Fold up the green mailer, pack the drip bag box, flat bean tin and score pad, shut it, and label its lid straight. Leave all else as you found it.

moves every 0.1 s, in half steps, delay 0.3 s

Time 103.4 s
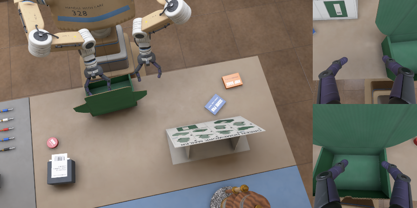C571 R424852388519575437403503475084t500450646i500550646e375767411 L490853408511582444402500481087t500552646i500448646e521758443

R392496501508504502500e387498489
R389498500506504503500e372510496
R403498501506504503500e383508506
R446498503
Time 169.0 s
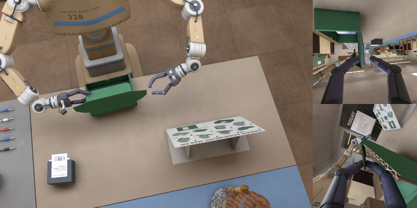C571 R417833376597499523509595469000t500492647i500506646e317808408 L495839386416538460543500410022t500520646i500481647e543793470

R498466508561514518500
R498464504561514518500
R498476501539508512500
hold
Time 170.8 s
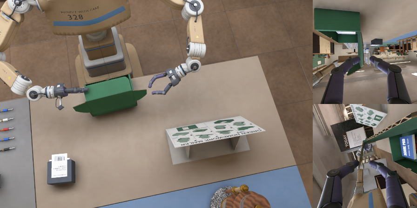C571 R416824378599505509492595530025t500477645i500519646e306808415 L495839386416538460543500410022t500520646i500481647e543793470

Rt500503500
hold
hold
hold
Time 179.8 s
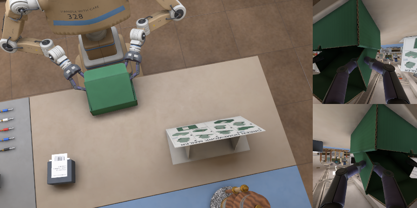C571 R408858394563537431574500567000t500496644i500509647e308839454 L463858409479537410598501478000t500505644i500492648e527834500

Rt500497500i500503500 Lt500503500i500497500
R504502502t500495500i500504499 Lt500505500i500496499
Rt500482501i500514499 Lt500518501i500484498
Rt500480501i500512499 L498498501t500520500i500485498
Rt500481501i500509500 Lt500520500i500490499
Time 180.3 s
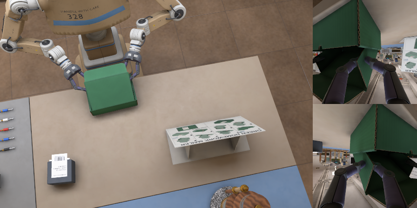C571 R408859394563538432574500568002t500493644i500512647e308839453 L463859409479538410597501478002t500508645i500489648e527834500

Rt500493500i500503500 Lt500509500i500497500
Rt500501500 Lt500498501
Rt500505500 Lt500493501
hold
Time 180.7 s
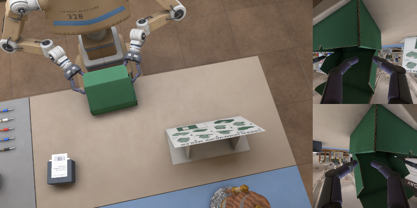C571 R408859394563538432573500568034t500472646i500523646e308839453 L463859409479538410597501477037t500529645i500476646e527834500

hold
hold
hold
hold
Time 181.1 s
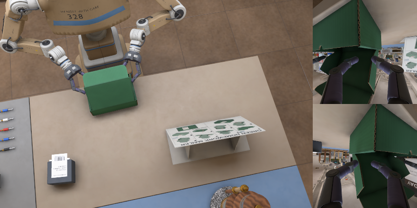C571 R408859394563538432573500568030t500476646i500523646e308839453 L463859409479538410597501477031t500524646i500476647e527834500

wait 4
R499496505 L499498505
R491494521 L497494523
R482490536500498500500 L498490540500502500500
R473484537502490503500 L506484545503510498500
R468480525505478509500 L516480539509522495500
R466478506508466514500 L528478521513534490500
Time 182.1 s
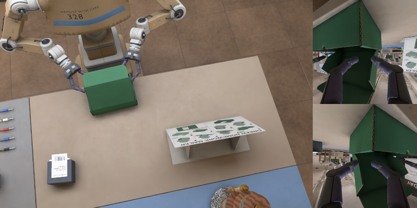C571 R406858398563538433573500569030t500476646i500523646e306838456 L463858413478538410597501476030t500524646i500477647e527834503

R463476489510458517500 L538478510516542488500
R457478481513456522500 L545480506521544488500
R453482483514456524500 L549482509525544488500
R451482484514454524500 L550482510525546488500
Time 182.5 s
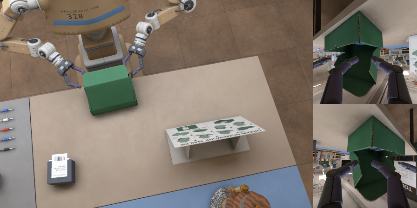C571 R401854401572545446559502581030t500476646i500523646e295827447 L466854418465545418591498459030t500524646i500477647e539821503

R456480484513458522500 L547482510523542489500
R470486488511474515500 L531486505516526491500
R488492495506490506500 L513492502507510496500
hold
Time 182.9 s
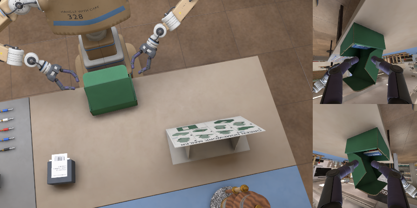C571 R391851397575562477527502596030t500476646i500523646e286799431 L477851420445561443571499430030t500524646i500477647e551793500

hold
hold
hold
R500498500 L500498500
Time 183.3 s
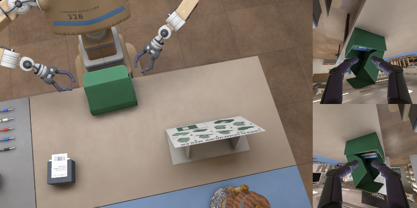C571 R389850397575564482523500597030t500476646i500523646e286797430 L478850420443564447568500427030t500524646i500477647e552792499

L502498499
hold
hold
L499498503
hold
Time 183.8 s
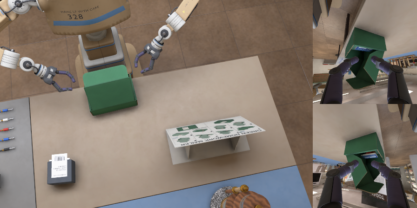C571 R389850396575564482523500597030t500476646i500523646e286797430 L478850420444564448568500427030t500524646i500477647e552792499

R499496487499488505500t500487500i500512500 L498494501501504497500t500512500i500489500
R498492457497468518500t500475500i500524500 L499488498501510490500t500514500i500486500
R499488436496456525500i500523500 L499484494498514485500
R500484433497452527500t500486500 L499482491498514485500
R505484437496448528500 L499480494500514484500
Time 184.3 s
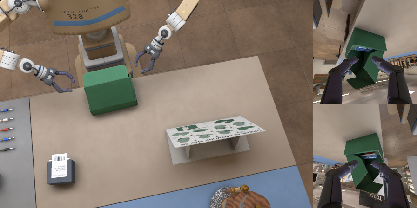C571 R389850394573567487516501599041t500471646i500528647e287797428 L478849420444565449567499425040t500529646i500473647e552792499

R511486443491448528500e605438414 L497478495499514482500i500499500
R516490449485448525500e602420429 L495476496497516483500
R518492455477450520500e594422447 L494472494498514485500e495476459
R525496460472452516500e589430462 L492464493500514484500e491476452
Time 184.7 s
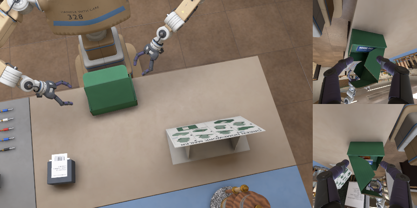C571 R390848379558581512474505596079t500452646i500547647e309791406 L478846418447572455557490418058t500537646i500463647e551789491

R529502467470454513500e580450474 L487458494500516484500e488476451
R533506474468454509500 L484452493500516484500e486468448
R539510480465454504500 L483446491500514484500
R541510483464454502500 L481440490498514485500
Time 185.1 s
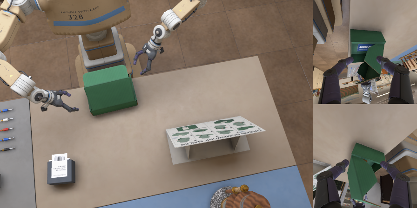C571 R395848370543589515440516579079t500452646i500547647e327776398 L477839416451577459545483413058t500537646i500463647e549785483

R542510485462454502500 L478438490498514485500
R540510486463456501500 L474442487498514485500
R540510486463456501500 L466448485499512487500e461446444
R539512484466456501500 L457458479500510488500e462446446
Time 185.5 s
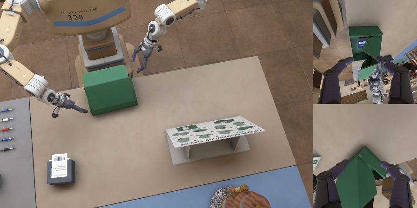C571 R404851365537593505417530547079t500452646i500547647e337774396 L473827414456582463534477409058t500537646i500463647e545776472

R539512487466456501500 L451472475499508491500e454450448
R540512489465458500500 L447488473e455462454
R545514490465458500500 L444496472
R552520498469462499500 L444500472
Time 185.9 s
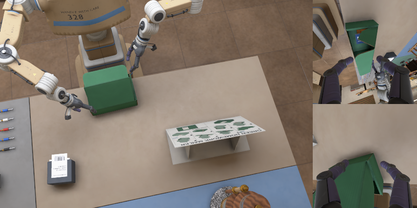C571 R412854361536593495408536513079t500452646i500547647e342774396 L466819410460585466525475406058t500537646i500463647e539767463

R565530508472466500500 L444504472
R575538521479476500500 L447504473
R580544534 L447504473
R562542538497498499500 L445504474
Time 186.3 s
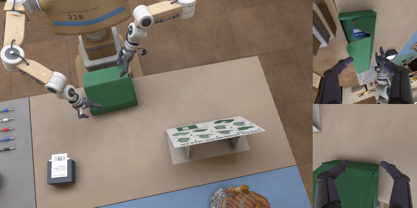C571 R425859360539591484410534473079t500452646i500547647e351776396 L453819402460586467524475406058t500537646i500463647e527762451

R529534534 L444504472
R505518520 L456500480
R496506509 L477498493
hold
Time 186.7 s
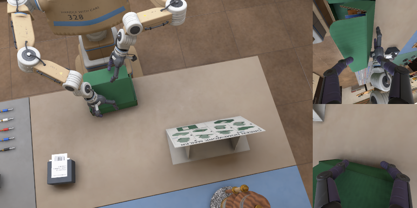C571 R437867365540590482411532467079t500452646i500547647e362782398 L443821397460586467524475406058t500537646i500463647e519762445

hold
hold
hold
hold
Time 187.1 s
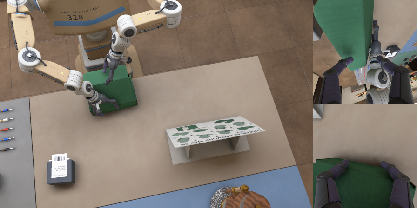C571 R437869367540590482411533467079t500452646i500547647e362783398 L439821395460585467524474406058t500537646i500463647e514762442

R498496504
hold
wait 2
L498512504
L498528508499500498500
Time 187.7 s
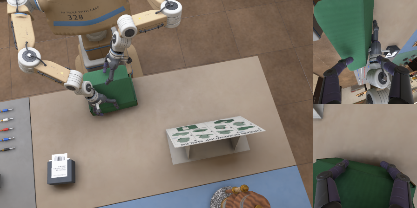C571 R437869367540590482411533467079t500452646i500547647e362783398 L439821395460585466524474406058t500537646i500463647e514762442

L495540524496500498500
L492548537495500499500
L492546537493500500500
L494540529493500500500
L494540522493500500500
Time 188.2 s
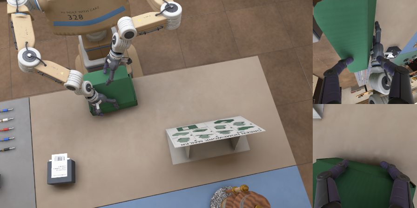C571 R437869367540590482411533467079t500452646i500547647e362783398 L439826396461585465524473407057t500537646i500463647e514765442

L495540515495502499500
L498536508495502499500
L498534504495500499500i500498500
L500532500
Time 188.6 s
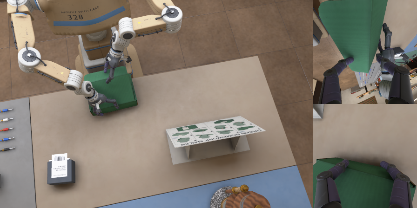C571 R437869367540590482411533467079t500452646i500547647e362783398 L437836403461584461524468408057t500537646i500464647e516772441

L501530497496500500500e502524503
L502528496493500500500e505522504
L501526497493500500500i500501500
L498526501490502499500t500499500
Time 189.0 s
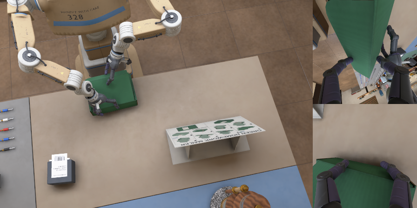C571 R437869367540590482411533467079t500452646i500547647e362783398 L437844403462583459523466409059t500537646i500462646e516778441

L498526508485502497500t500494499i500508499
L498526513481502499500i500510499
L498526513481500499500t500494499
L498522508
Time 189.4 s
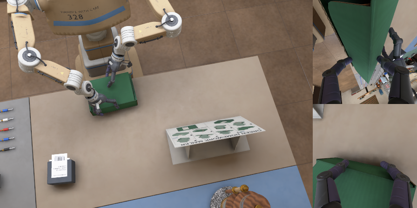C571 R437869367540590482411533467079t500452646i500547647e362783398 L437850402462581455522461411061t500538646i500461646e516783442

L499518503502500499500
R498498501 L499514498514500501500
L499510498527498503500t500497500i500504500
L497506506537496504500t500499500i500503500
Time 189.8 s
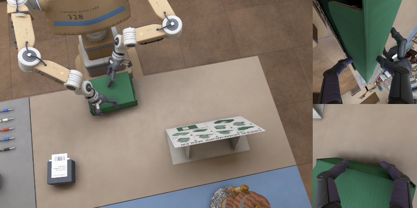C571 R437869367540590482411533467079t500452646i500547647e362783398 L437855404462575446521451416056t500536646i500463646e518791444

L496506514542496505500t500501501i500502500
L496506514541498506500i500499500
L497508511535500505500t500503501i500497501
L497510506531500505500i500497500
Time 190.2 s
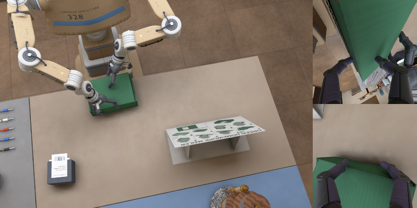C571 R437869367540590482411533467079t500452646i500547647e362783398 L437859405461584463524470408052t500534645i500466646e515788442

L498510504524500505500i500498500
L498510504519500505500
L498510504516500504500
Rt500499500 L499510503511500503500
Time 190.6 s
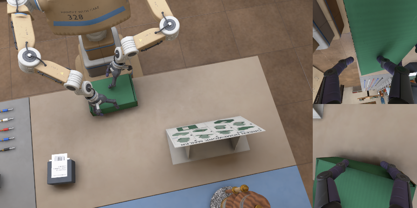C571 R437869367540590482411533467079t500452646i500547647e362783398 L436861407458589482525492403058t500539646i500464647e514788441

L499508503505500501500t500498499
Lt500498500
hold
Lt500497500
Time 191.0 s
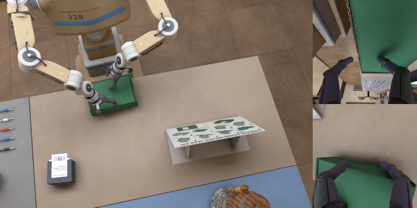C571 R437869367540590482411533467079t500452646i500547647e362783398 L436862407455589492525504403059t500539646i500463646e512789440

hold
R498492501t500506500i500494500 L502502503503502498500t500493500i500506500
R497466495t500512500i500488500 L512476505500510493500t500488500i500512500
R494440490i500488500 L525448504494520485500i500512500
R481430490t500510500i500488500 L539448503487532478500t500496500i500503500
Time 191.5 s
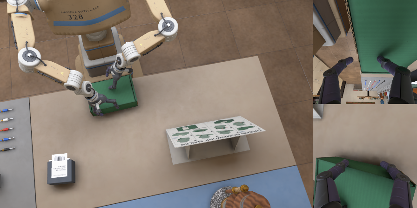C571 R437869367540590482411533467079t500451646i500547647e362783398 L436863407455589492525503403059t500539645i500463646e512789440

R463438496t500511500i500488500 L549470504484540472500t500492499i500512497
R446448499t500511500i500488500 L555482503481544467500t500496500i500504500
R436460505t500505500i500497500 L555484503481544467500e492448498
R430468511498500501500t500512497i500482495 L556484504479546468500t500490497i500514496
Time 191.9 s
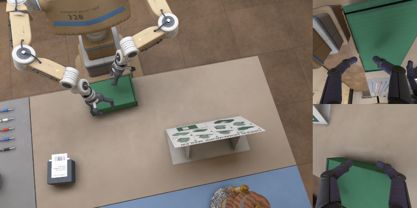C571 R434858365540590481411533467054t500464646i500534647e359777397 L443855408465593493507495400039t500528646i500473647e512781439

R430472515497502502500t500504500i500496500 L556486504479546468500t500501500i500500501
R432476519494502506500t500511497i500485496 L556486504481544467500t500501501i500498501e496456505
R434482522489504509500t500498501i500503502 L556486504481542467500t500505502e495448507
R433486525485506511500t500498501i500504502 L557486506479544468500
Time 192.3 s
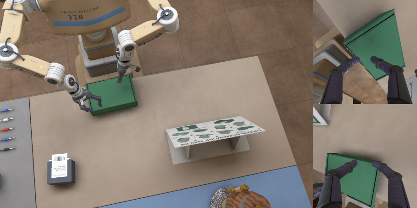C571 R420850366540590480411532467029t500476645i500522645e345771396 L456852408484598487471482406020t500519644i500483645e512770440

R435490528482506513500 L557486506480544470500i500498500
R441494530480508514500i500504501 L557488506481544467500e506472510
R445496529479508512500 L558488503481542467500e503464512
R444498530480508514500 L557486506479544468500e511476515
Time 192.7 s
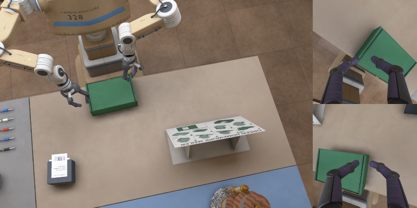C571 R406846370534589470408524468027t500477646i500521646e332767398 L468850408501596474438480424029t500523646i500478647e512761442

R444498530479508515500 L557488506479544468500e523490516
R445496529479508515500e530474499 L560488507479544468500e530498520
R449498527480508514500e545460502 L554488506481540472500
R469498518e536472502 L533492504489524481500
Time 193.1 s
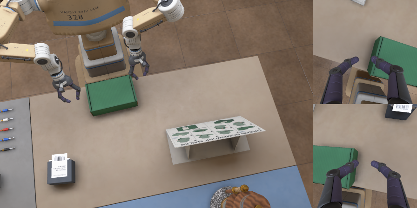C571 R391846377522585453405509471030t500476646i500523647e329763399 L482847408513588455411490456030t500523646i500477647e516754446

R491498508496502505500 L511496503496508493500
hold
R498498501
B500500501
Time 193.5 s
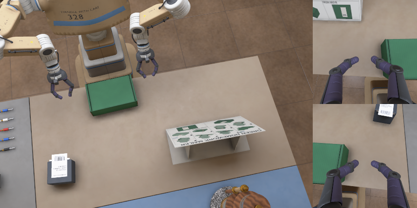C571 R384846380516582445404501474030t500476646i500523647e335757399 L490846409515582445403500474030t500523646i500477647e520755448

B499496508
B497489520
B495482535
L495496503 B494475548
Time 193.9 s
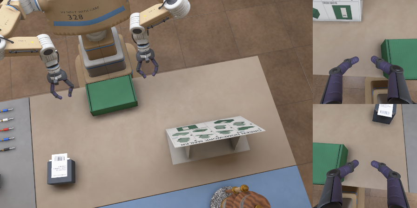C571 R384846380515582445404500473030t500476646i500523647e336757399 L490846409515582445403500474030t500523646i500477647e521755449

B493468559
B492465566
B492462573
B492461574
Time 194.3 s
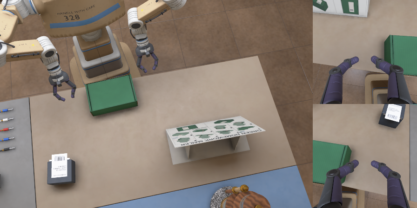C571 R388846377521582447407500463030t500476646i500523647e338757392 L491846418521582447407500463030t500523646i500477647e517755459

B492461572
B492465565
B493470558
B494475548
